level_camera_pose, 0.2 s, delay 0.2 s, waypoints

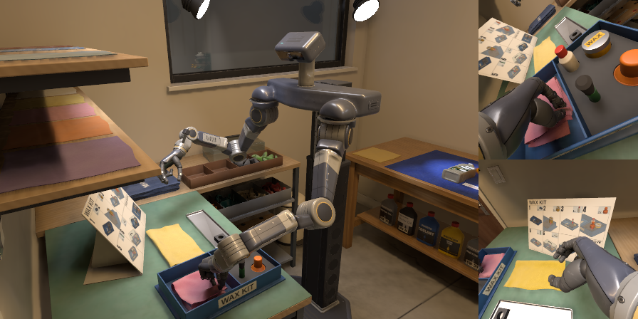R -294 565 1283, 25 71 -66, -94 0 -35, 36, tips 15 21 124, 24 73 126, 6 72 126, -10 40 66, -22 39 59. L -88 744 860, -2 100 2, 57 3 -82, 2, tips 16 -36 124, 24 -49 125, 6 -56 123, -10 -41 58, -21 -40 53. Base. Camera 1576, -1 35 94, 100 3 0
R427641571525571434406500465036t500500500i500500500m500500500r500500500l500500500 L478686465498600502557503418002t500500500i500500500m500500500r500500500l500500500 B500500500

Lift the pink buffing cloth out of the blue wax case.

R427641571524572435406500465036l501500499 L477679465498600503557503418000t502481493i496511495m500503499r500499499
